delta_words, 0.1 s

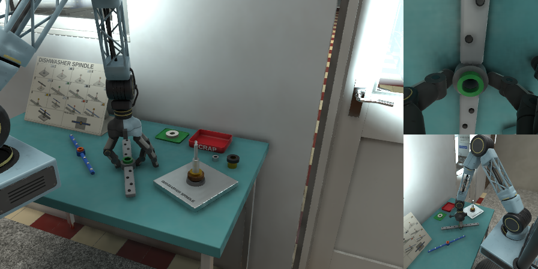R -258 644 1065, 0 100 0, 97 0 23, 45, tips 0 -36 176, 30 95 176, 0 33 178, -30 95 176. Camera 669, 0 45 89, 100 -1 0

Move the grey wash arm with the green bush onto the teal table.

R right 0 tipaway 0 close 21t500503499i500500500m500494499r500500500
